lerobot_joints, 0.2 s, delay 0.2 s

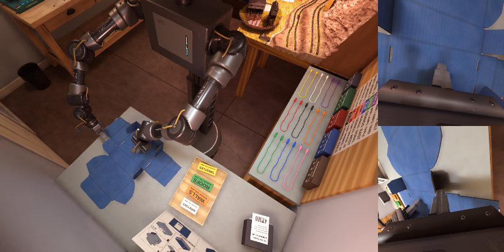R joints 70 26 -114 58 -25 24 -45, 612 -173 50, 10 57 -81, -1 -82 -58, 0. L joints 68 7 -118 78 -32 -30 -31, 540 11 18, 37 -25 -90, -9 -97 23, 0. Torso joints 926. Base. Camera 663 536 1088, -36 -32 -88, -63 78 -3
{"right_j1.pos": 69.8, "right_j2.pos": 25.6, "right_j3.pos": -114.1, "right_j4.pos": 58.3, "right_j5.pos": -25.3, "right_j6.pos": 24.0, "right_j7.pos": -44.7, "right_grip.pos": 0, "left_j1.pos": 67.8, "left_j2.pos": 7.3, "left_j3.pos": -117.6, "left_j4.pos": 77.7, "left_j5.pos": -32.2, "left_j6.pos": -29.8, "left_j7.pos": -31.0, "left_grip.pos": 0, "t1.pos": 926.4, "forward.pos": 0.0, "left.pos": 0.0, "turn_left.pos": 0.0}

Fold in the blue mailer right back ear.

{"right_j1.pos": 73.0, "right_j2.pos": 21.8, "right_j3.pos": -114.6, "right_j4.pos": 64.3, "right_j5.pos": -28.3, "right_j6.pos": 13.3, "right_j7.pos": -42.8, "right_grip.pos": 0, "left_j1.pos": 67.1, "left_j2.pos": 6.8, "left_j3.pos": -117.9, "left_j4.pos": 75.9, "left_j5.pos": -31.5, "left_j6.pos": -28.6, "left_j7.pos": -31.8, "left_grip.pos": 0, "t1.pos": 925.7, "forward.pos": 0.0, "left.pos": 0.0, "turn_left.pos": 0.0}
